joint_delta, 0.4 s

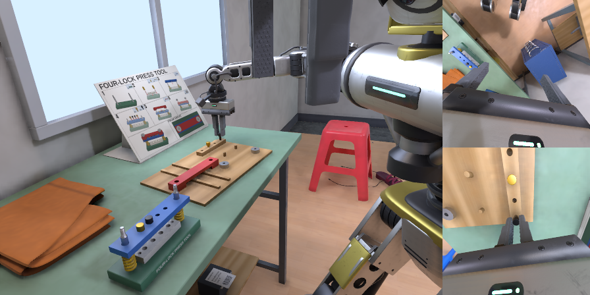R joints 109 102 -112 85 -93 86 -67, 283 -614 53, 0 0 -100, 79 -62 0, 14. L joints 153 37 -118 95 138 -101 50, 361 180 382, 0 0 -100, 0 100 0, 110. Torso joints 331. Base. Camera 462 421 424, -16 -91 -38, -98 20 -7

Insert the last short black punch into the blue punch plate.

R502470552553506559578486 B500500500
